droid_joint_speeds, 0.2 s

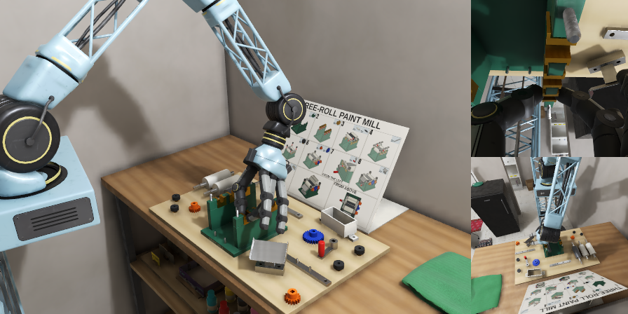R joints -18 48 -24 109 6 59 69, 534 -55 116, -54 -18 -82, 23 -97 6, 14, tips 0 -20 176, 30 95 176, 0 17 178, -30 95 176. Torso joints 577. Base. Camera 84 -971 720, 39 83 -41, 89 -45 -6

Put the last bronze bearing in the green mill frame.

[0.00, 0.00, 0.00, 0.00, 0.00, 0.00, 0.00, 0.88, 0.000, -0.017, 0.001, 0.000, 0.000, 0.000, 0.000, 0.020, 0.002, 0.000, 0.000, 0.000, 0.000, 0.000, 0.000, 0.00]
